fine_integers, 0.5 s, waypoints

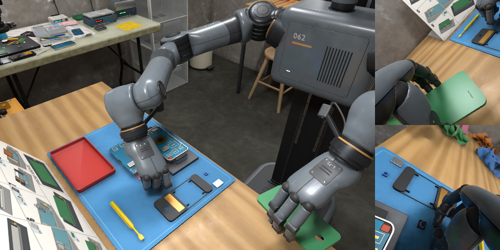R 647 -146 815, -4 -7 -100, 26 96 -8, 0, tips 17 37 108, 25 55 109, 6 45 64, -14 43 57. L 570 165 911, -1 1 -100, -94 34 1, 67, tips 17 -6 124, 27 -90 125, 6 -90 125, -16 -90 121. Camera 933 226 1355, -58 -54 -61, -67 74 -1
64695,-14590,81544,-4161,-30856,1127,0,1687,3667,10763,2462,5474,10934,560,4522,6421,-1354,4287,5749,57020,16450,91077,18030,-25715,-144,6740,1712,-605,12362,2748,-8980,12504,560,-9009,12489,-1647,-9022,12095

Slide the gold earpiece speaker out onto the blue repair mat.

64612,-14618,80354,-4201,-30923,1098,0,1816,4540,10347,2362,4570,10327,560,4523,6412,-1334,4245,5786,56987,16398,91107,18023,-25719,-139,5203,1737,-1924,12329,2951,-8292,12548,460,-8522,12451,-1850,-8856,12105
